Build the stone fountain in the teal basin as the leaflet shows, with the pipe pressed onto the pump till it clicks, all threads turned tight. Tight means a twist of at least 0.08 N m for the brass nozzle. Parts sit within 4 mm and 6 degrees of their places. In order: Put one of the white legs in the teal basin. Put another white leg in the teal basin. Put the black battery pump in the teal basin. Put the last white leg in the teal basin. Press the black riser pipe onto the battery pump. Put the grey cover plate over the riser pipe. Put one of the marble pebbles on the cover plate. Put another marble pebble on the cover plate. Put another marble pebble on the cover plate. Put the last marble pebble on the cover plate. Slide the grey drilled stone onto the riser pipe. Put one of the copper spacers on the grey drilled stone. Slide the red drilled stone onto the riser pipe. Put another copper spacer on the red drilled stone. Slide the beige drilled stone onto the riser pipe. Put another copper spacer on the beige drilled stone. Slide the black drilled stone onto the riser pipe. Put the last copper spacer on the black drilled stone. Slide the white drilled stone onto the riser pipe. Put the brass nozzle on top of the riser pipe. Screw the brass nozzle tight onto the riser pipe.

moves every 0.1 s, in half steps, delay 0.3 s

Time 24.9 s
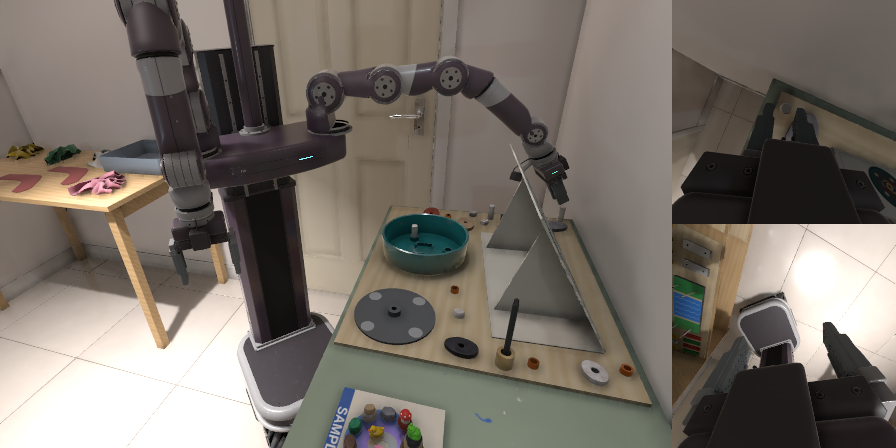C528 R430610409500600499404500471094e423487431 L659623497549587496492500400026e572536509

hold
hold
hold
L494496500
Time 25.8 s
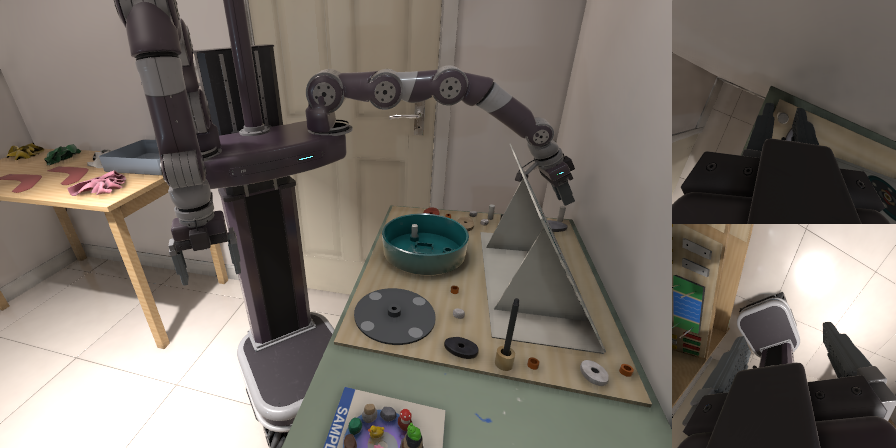C528 R430610409500600499404500471094e423487431 L661623496549587496492500400026e572539509

L498538496
L498538498
L498528500
L498514502
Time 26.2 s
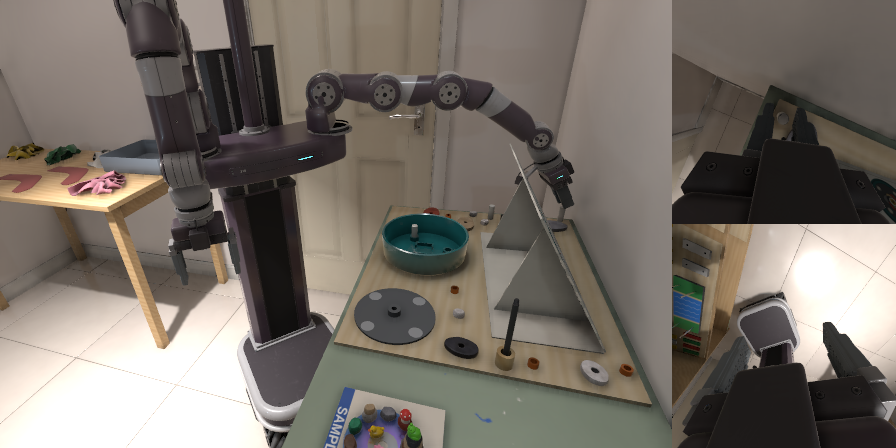C528 R430610409500600499404500471094e423487431 L661627496550587496492500400026e572543509

L496506502
hold
L498498500
hold
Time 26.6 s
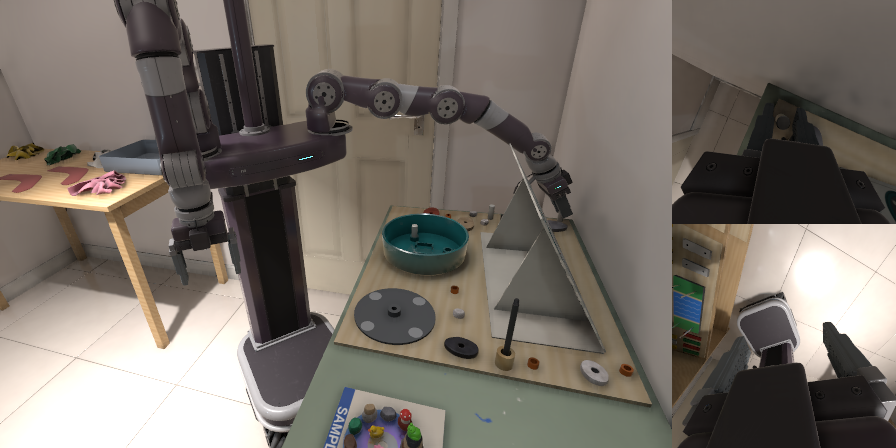C528 R430610409500600499404500471094e423487431 L661634495550587496492500400026e571552509

L498498500500500500474
hold
hold
hold
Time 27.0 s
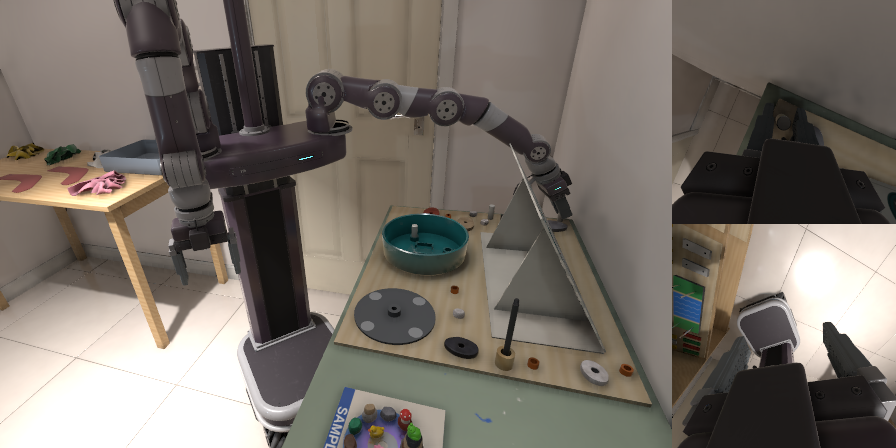C528 R430610409500600499404500471094e423487431 L661634495550586495492499400026e571552509

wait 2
L488476504
L476456505
L452438507
L430432510
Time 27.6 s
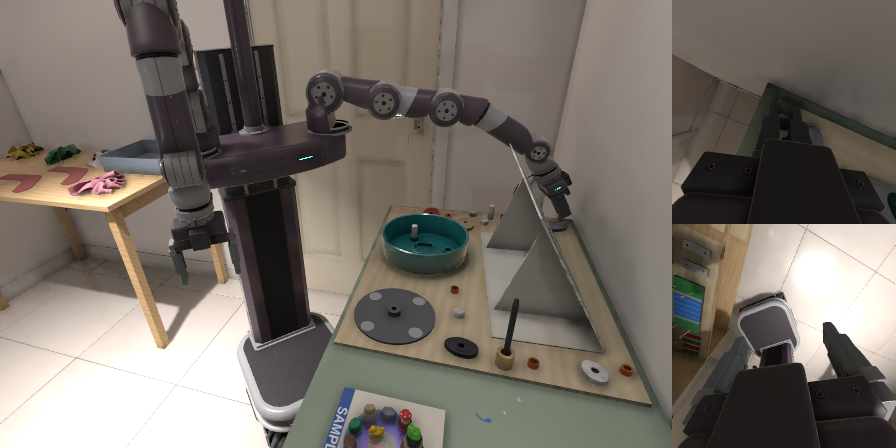C528 R430610409500600499404500471094e423487431 L661634495550587496492500400014e571553509

L418428512
L416428514
L418426514
L416430512
